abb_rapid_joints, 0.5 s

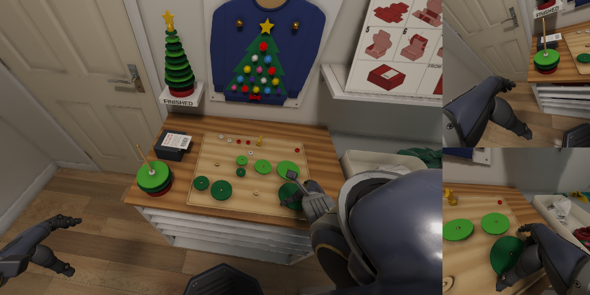R joints -9 -43 32 129 -6 -58 74, 270 -391 46, 33 9 -94, 26 -96 0, 83, tips 21 -19 121, 21 114 120, 7 44 68, -10 41 60, -22 40 55. L joints -63 -45 90 134 61 -81 14, 331 271 167, 0 -26 -97, -100 0 0, 96, tips 15 12 123, 21 -106 124, 4 -106 125, -13 -107 122, -28 -104 102. Torso joints 619. Base. Head -22 50. Camera 102 -29 656, 60 -24 -77, -37 -93 0
T_ROB_R: MoveAbsJ [-9.3,-42.6,31.9,129.3,-5.6,-58.4,74.1], vmax, fine, tool0;
T_ROB_R: g_MoveTo 83.5;
T_ROB_R: Set_thumb [21.5,-19.4,120.5];
T_ROB_R: Set_index [21.5,114.1,120.4];
T_ROB_R: Set_middle [6.8,44.0,67.8];
T_ROB_R: Set_ring [-10.3,41.4,60.3];
T_ROB_R: Set_little [-21.7,39.9,55.0];
T_ROB_L: MoveAbsJ [-63.2,-44.6,89.6,134.2,61.1,-80.7,13.9], vmax, fine, tool0;
T_ROB_L: g_MoveTo 96.0;
T_ROB_L: Set_thumb [15.1,12.0,123.1];
T_ROB_L: Set_index [21.1,-105.7,124.2];
T_ROB_L: Set_middle [4.0,-106.2,125.3];
T_ROB_L: Set_ring [-12.5,-106.9,121.5];
T_ROB_L: Set_little [-28.1,-104.4,102.2];
Set_torso [618.8];
Set_base [0.0,0.0,0.0];
Set_head [-22.0,50.0];

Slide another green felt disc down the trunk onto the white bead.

T_ROB_R: MoveAbsJ [-9.4,-41.9,31.7,129.3,-6.0,-59.0,74.0], vmax, fine, tool0;
T_ROB_R: g_MoveTo 83.1;
T_ROB_R: Set_thumb [21.4,-19.2,120.6];
T_ROB_R: Set_index [21.5,114.1,120.3];
T_ROB_R: Set_middle [6.7,44.0,67.5];
T_ROB_R: Set_ring [-10.4,41.3,60.2];
T_ROB_R: Set_little [-21.0,40.0,54.7];
